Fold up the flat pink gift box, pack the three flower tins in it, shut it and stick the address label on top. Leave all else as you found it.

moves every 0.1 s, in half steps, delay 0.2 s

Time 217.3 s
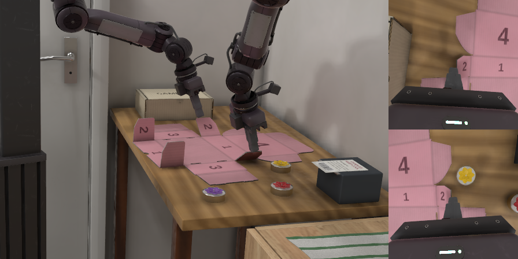C517 R553635658527594522543509410000e545519586 L517635740535594505537491408000e419556711

R500538492492502496500 L496536502510496502500
R498522500496502498500 L498520498
hold
L498498498
hold
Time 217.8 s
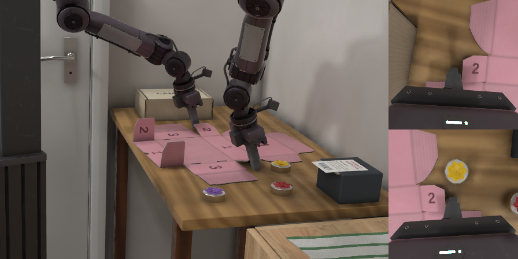C517 R555646654531594514541500409000e541526591 L515646744532594514540500408000e421556711

L500496496
R498492506506498502500e504492502 L503492488504498502500
R493486514510496504500 L507484480506498502500
R491476518514494505500 L507474478500500500500
R489468517516494507500 L507466478496502498500
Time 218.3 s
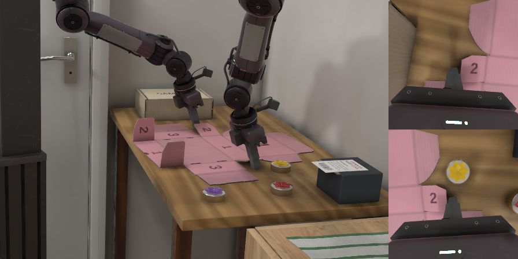C517 R555645656530594517541503409000e542525591 L516645743531594516541502409000e421556711

R487464523514494507500 L509466472494502498500
R485466527512494507500 L511468471494502498500
R484472531512496505500 L512472467
R484476535510496504500 L514476465
R482482535508496504500 L514484463502500500500
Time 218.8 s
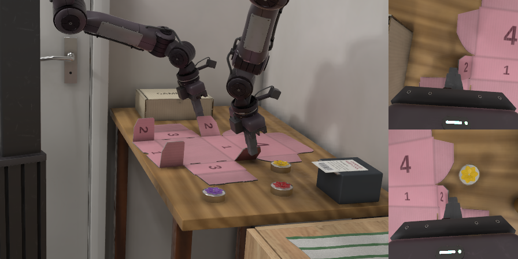C517 R552636661523593529545516412000e544520586 L518636737532594513540498408000e419557709

R482488535508496502500 L514490465
R480498533508498502500 L514496461502498502500
R480506535508498504500 L516502457
R482510537508496504500 L518508455500500500500
R482514541508496502500 L518514457
